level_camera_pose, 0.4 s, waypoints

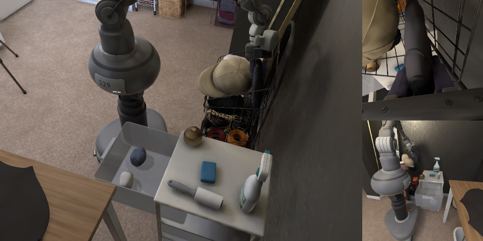R 331 665 807, 14 91 -40, 92 -26 -28, 33. Camera 1620, 3 76 65, 100 -4 0
R583666452514591460592474472033

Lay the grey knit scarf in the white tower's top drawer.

R567628452513591460592474470029
